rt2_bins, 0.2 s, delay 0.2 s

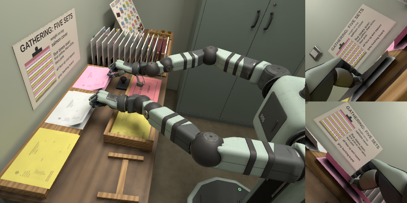R 775 -226 64, 70 2 -71, 71 2 70, 0, tips 13 32 104, 14 44 106, 5 37 62, -8 34 55. L 772 1 65, 71 0 -70, -70 0 -71, 0, tips 13 -33 105, 14 -45 106, 5 -36 62, -8 -34 56. Base. Camera 513 591 610, 4 -78 -63, -98 -14 11

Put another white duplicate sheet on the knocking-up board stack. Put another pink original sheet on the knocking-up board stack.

0 128 128 129 128 128 128 255 128 130 128 128 127 127 128 128 128 128 128 128 128 128 129 128 128 128 255 128 125 127 128 131 127 128 128 127 128 128 127 128 128 128
